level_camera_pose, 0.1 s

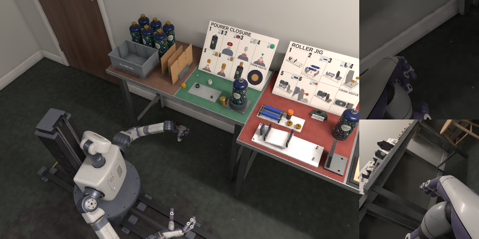R -74 1419 520, 37 -13 92, 93 5 -37, 96, tips 15 -12 123, 21 106 124, 4 106 125, -13 107 122, -28 104 102. L -79 1787 1256, 13 97 -21, -62 -8 -78, 30, tips 16 -16 107, 16 -78 108, 6 -43 74, -10 -40 66, -21 -39 60. Base. Camera 2012, -5 78 63, 100 6 0
R481855380537487592593505463096t500500500i500500500m500500500r500500500l500500500 L480947564513597479438492422030t500500500i500500500m500500500r500500500l500500500 B500500500

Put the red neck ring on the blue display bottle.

L478952578511598484444493418030t499500500i500500501m500501500
